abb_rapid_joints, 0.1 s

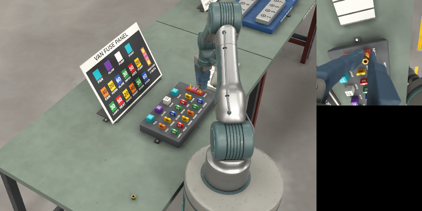R joints 73 45 96 0 39 -117, 203 -558 92, 0 0 -100, -70 71 0, 14. Torso joints 240. Base. Camera 23 973 1346, 18 -72 -67, -97 -25 0
MoveAbsJ [72.7,44.6,96.1,-0.2,39.0,-117.3], vmax, fine, tool0;
g_MoveTo 14.0;
Set_torso [239.8];
Set_base [0.0,0.0,0.0];

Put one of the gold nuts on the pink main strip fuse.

MoveAbsJ [72.4,45.8,94.2,-1.2,41.3,-116.1], vmax, fine, tool0;
g_MoveTo 10.5;
Set_base [0.1,0.1,0.0];
